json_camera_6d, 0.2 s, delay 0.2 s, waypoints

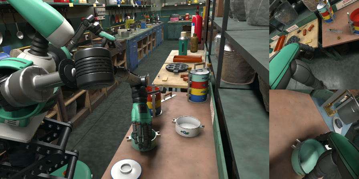R 38 190 767, -6 93 36, 17 36 -92, 96, tips 15 -17 121, 21 107 124, 4 106 125, -12 107 121, -28 101 104. L -144 -218 1159, 6 92 38, -99 10 -9, 96, tips 15 12 123, 23 -106 124, 6 -106 125, -10 -40 66, -22 -39 60. Base. Camera 507, -6 -92 -38
{"right": {"position": [0.038, 0.190, 0.767], "rotation": [0.984, -0.003, 0.180, 0.168, 0.362, -0.917], "gripper": 0.096, "thumb": [0.015, -0.017, 0.121], "index": [0.021, 0.107, 0.124], "middle": [0.004, 0.106, 0.125], "ring": [-0.012, 0.107, 0.121], "little": [-0.028, 0.101, 0.104]}, "left": {"position": [-0.144, -0.218, 1.159], "rotation": [0.126, 0.371, -0.920, -0.990, 0.100, -0.095], "gripper": 0.096, "thumb": [0.015, 0.012, 0.123], "index": [0.023, -0.106, 0.124], "middle": [0.006, -0.106, 0.125], "ring": [-0.010, -0.040, 0.066], "little": [-0.022, -0.039, 0.060]}, "base": [0.000, 0.000, 0.000]}

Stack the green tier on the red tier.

{"right": {"position": [0.038, 0.190, 0.768], "rotation": [0.982, -0.002, 0.189, 0.177, 0.359, -0.916], "gripper": 0.091, "thumb": [0.015, -0.016, 0.121], "index": [0.021, 0.108, 0.122], "middle": [0.004, 0.097, 0.125], "ring": [-0.012, 0.098, 0.122], "little": [-0.029, 0.105, 0.102]}, "left": {"position": [-0.144, -0.219, 1.159], "rotation": [0.126, 0.371, -0.920, -0.990, 0.100, -0.095], "gripper": 0.096, "thumb": [0.015, 0.012, 0.123], "index": [0.023, -0.106, 0.124], "middle": [0.006, -0.106, 0.125], "ring": [-0.010, -0.040, 0.066], "little": [-0.021, -0.039, 0.060]}, "base": [0.000, 0.000, 0.001]}
